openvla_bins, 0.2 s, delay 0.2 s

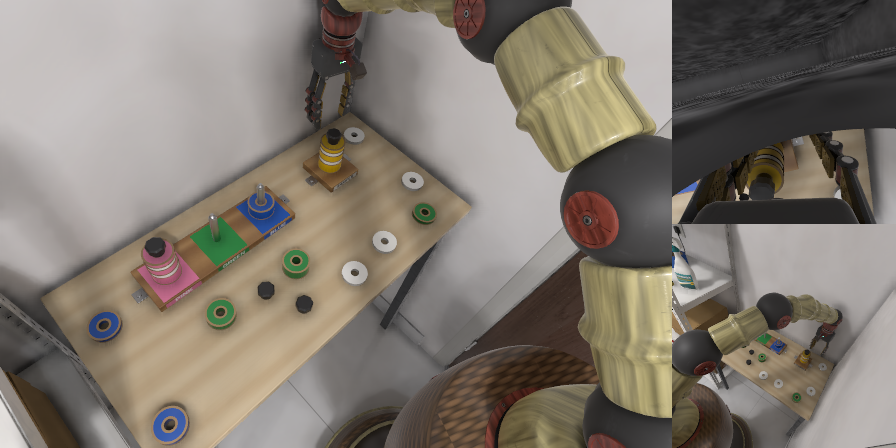R -17 -256 996, -12 56 82, 84 -39 39, 65. Base. Camera 793, 12 -55 -82

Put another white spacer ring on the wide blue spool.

146 129 149 128 128 128 125 128 128 128
